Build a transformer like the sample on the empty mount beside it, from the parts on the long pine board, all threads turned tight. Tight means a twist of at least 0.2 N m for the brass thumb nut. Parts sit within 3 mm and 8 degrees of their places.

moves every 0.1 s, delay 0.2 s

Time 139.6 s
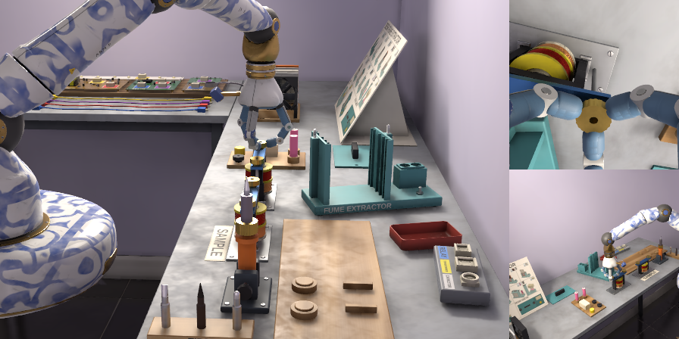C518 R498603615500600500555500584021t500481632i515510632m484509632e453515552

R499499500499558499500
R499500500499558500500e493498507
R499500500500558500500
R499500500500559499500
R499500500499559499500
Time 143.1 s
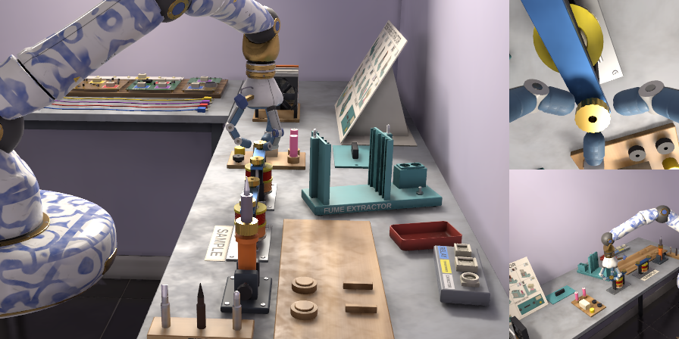C518 R498602615500600500427500568034t500475632i522513633m479512632e459519546

R500500500501442501500
R501500500500442500500
R500500500500442500500t500503500i497498500m502499500
R500500500501442500500t500505500i496497500m504498500
R500499500501446501500t500505500i495497500
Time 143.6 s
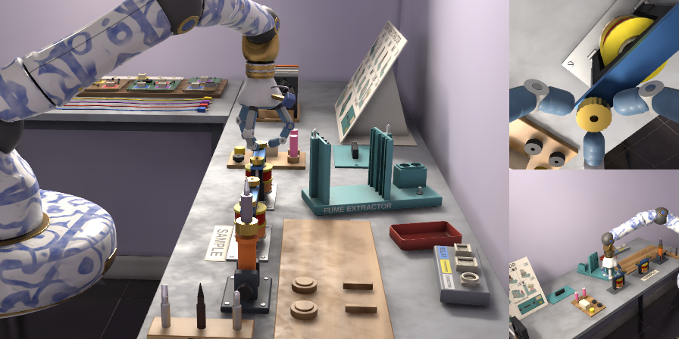C518 R498603615500600499407500464033t500475632i521512633m479512632e463524543

R499500500500466500500t500504500i495497499m504498500e505507496
R500500500t500503500i499500499m504498500
Rt500498500m504498500
Rt500499499i499498499m501500500
R500500500500504500500t500503498i494496497m504498497
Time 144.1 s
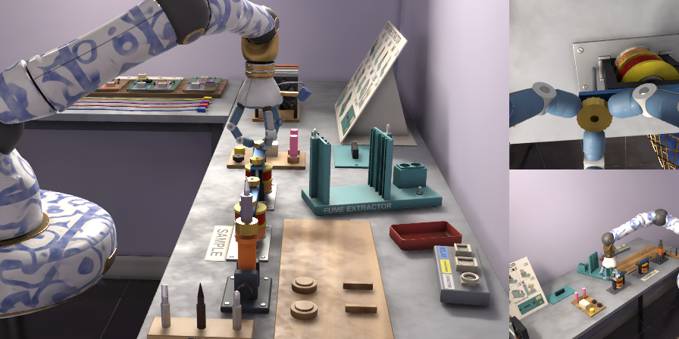C518 R498603615500600500437500422025t500480633i518511633m484510633e465526541

R500500500500525500500t500506497i491494495m507496495
R500500500500547500500t500504498i493496496m505497496
R500499500500556500500t500504498i493496496m505496496
R500499500499558500500t500505497i491496495m506495496
R500499500499558500500t500506497i490496495m507495496
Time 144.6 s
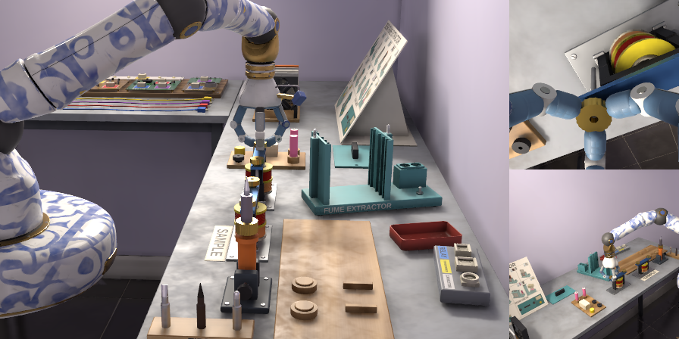C518 R498603615500600500404500471022t500480632i517509632m485510631e463524542

R500500500499558499500i489496494m508494495e494494505
R499499500500558499500t500507496m509494494
R499500500500558500500
R499500500499559500500
R499499499499559500500
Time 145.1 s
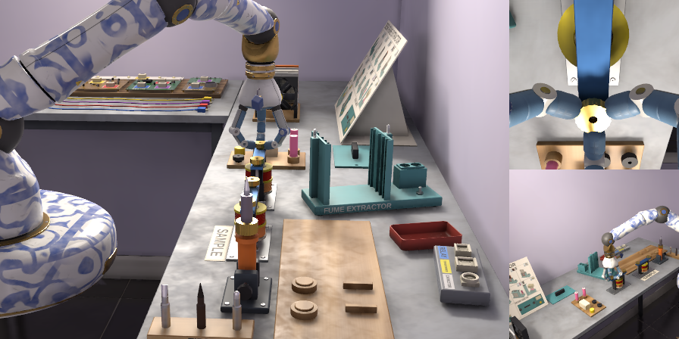C518 R498603615500600500431500573021t500480632i516509632m485509631e459519546

R499500499500558499500
R499500499500558499500
R499499500499557500500
R499499500499559500500
R499500500500558499500
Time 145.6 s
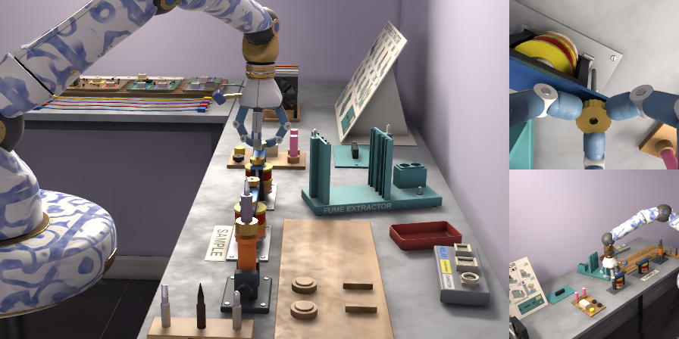C518 R498603615500600500535500594021t500481631i515510632m484509632e454516551

R499500500500558499500
R499500500499559500500e493498507
R499500500499559500500
R499500500500558499500
R499500500500559499500
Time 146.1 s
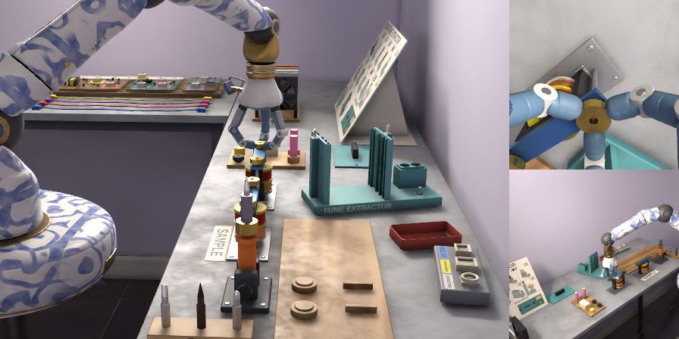C518 R498603615500600500600500510021t500481631i515510632m484510632e449514555

R499500500499558500500
R499500500499558500500
R499500500499558499500
R499500500499558499500
R499500500500558499500
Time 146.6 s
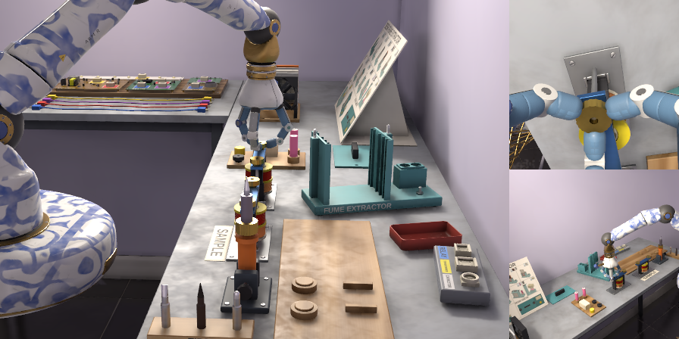C518 R498603614500600500552500414021t500481631i516510632m484510632e444513560

R499500500500558499500t500504498i492496495m507495496
R499500500499558500500t500502499i497499499m502498499
R499500500499550500500t500499500i500501500m499500500
R500500500500509500500t500499500i500501500m499501500
R500500500500464500500t500498500i501501500m498501500
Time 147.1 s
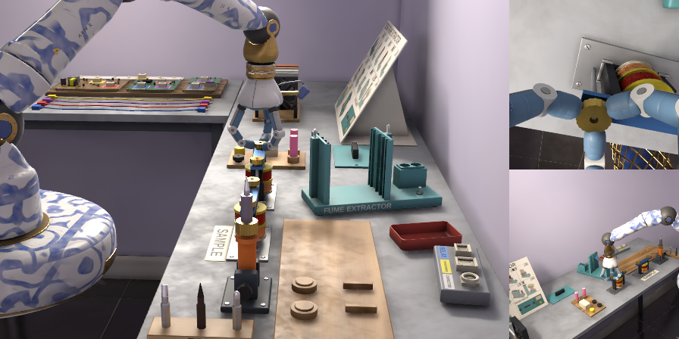C518 R498603615500600500450500413023t500480632i517510633m484510632e439513566

R500500500500445500500t500498500i501501500m498501500
R500500500501442500500t500496499i503501499m497502499e511499488
R500500500501442501500t500498500i503501499m497502500
R500500499500441501500m498501500
R500500500500441500500t500500501
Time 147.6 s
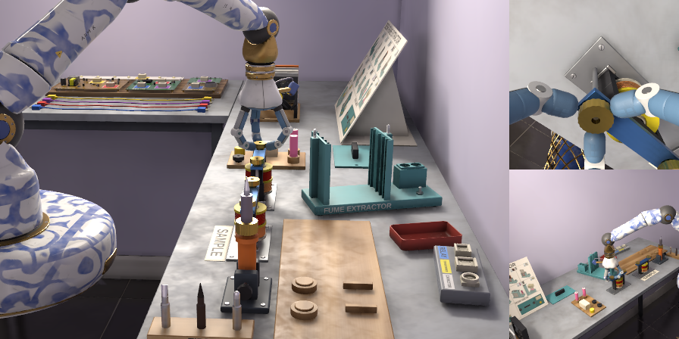C518 R498603615500600500538500408030t500476631i520512632m481512631e443512561

R500499500501442501500t500499501m499500501
R500499499501442501500i501500501
R500500499501442501500m499500501
R500500500500442501500
R500500500500442500500m499500500
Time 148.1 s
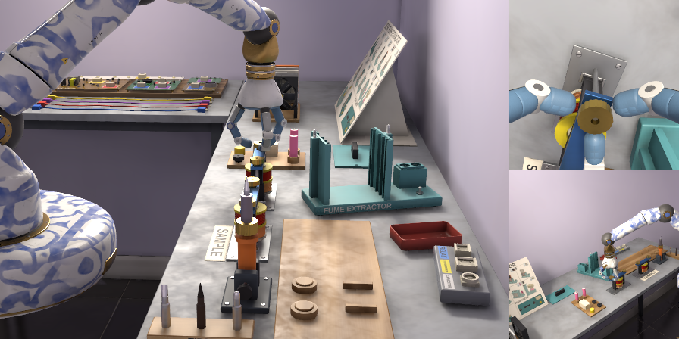C518 R498603614500600500600500494033t500475633i521513633m479512632e448513556

R500500500501441500500
R500499500501442501500
R500500500500442501500
R500500500500442501500e511507490
R500500500501442501500
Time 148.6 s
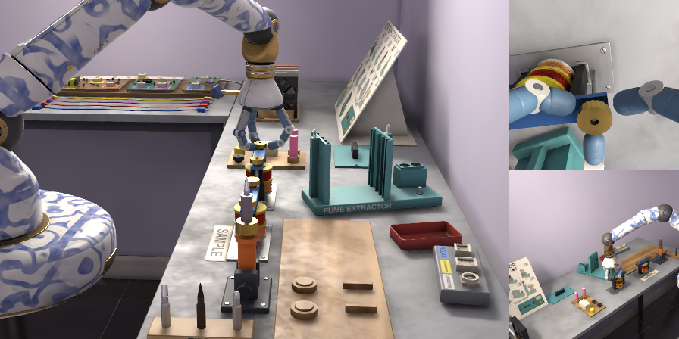C518 R498603615500600500549500587034t500475633i522513633m478512633e453515551

R500500500501442501500
R499499500500441500500
R500500500500441500500
R500500500501442501500
R500500500501443501500
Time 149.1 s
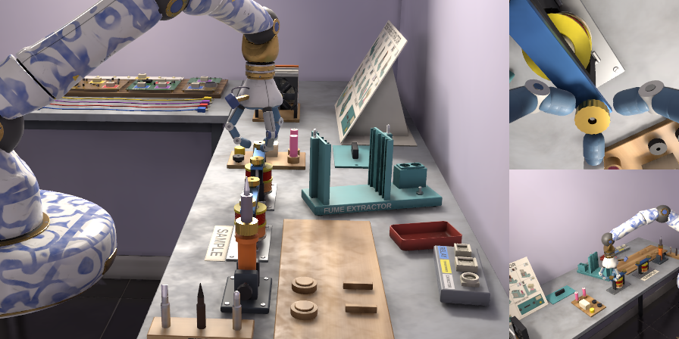C518 R498603615500600500443500582034t500475633i522513633m478512633e458519547

R500500500500443500500
R500500500500442500500e509510492
R500500499501442500500
R500499500501442501500t500503500i497498500m503499500
R499499500500441501500t500505500i495497500m504498500
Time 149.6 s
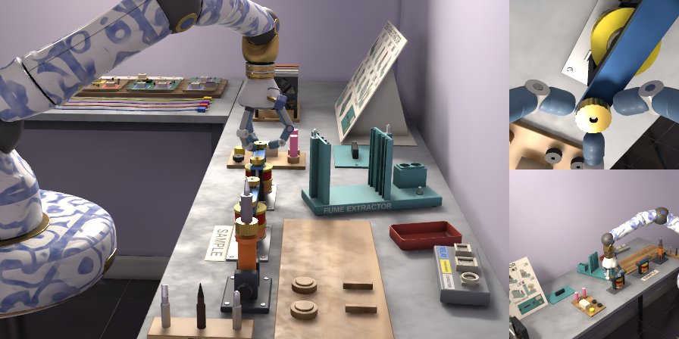C518 R498603614500600500401500486034t500475633i522513633m478512633e463524542

R500500500500446500500m504498500
R500500500501467500500t500504500i495497500m504497500
R499500500500489500500t500503500i500500499m504497500
Rt500498500m504497500
Rt500501499i496498498m502499499
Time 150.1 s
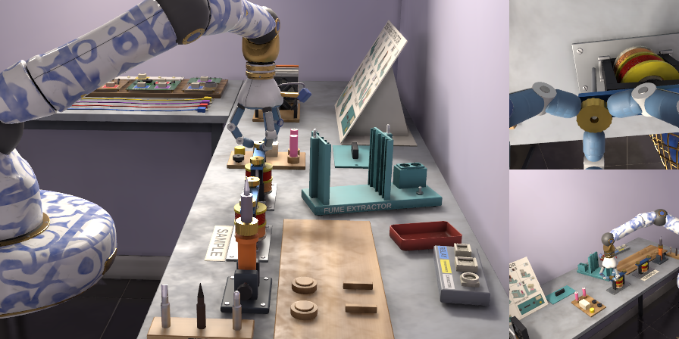C518 R498603614500600500437500422024t500480633i517510633m483509633e465527541

R500500500500504500500t500504496i491495495m506497495
R501500500500525500500t500510494i485491491m511494491
R500500500500547500500t500514491i481489486m517490486
R500499500500557499500i480489485m518490486e495492503
R500499500500559499500t500515490i478488483m520489484
